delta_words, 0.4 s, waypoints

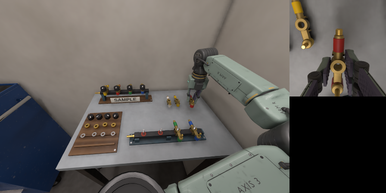R 278 380 431, 7 100 0, 98 -7 -18, 22. Base. Camera 468, 0 64 77, 100 0 0

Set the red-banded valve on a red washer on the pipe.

R left 121 up 25 near 113 ccw 9 tipleft 3 close 7 B500500500
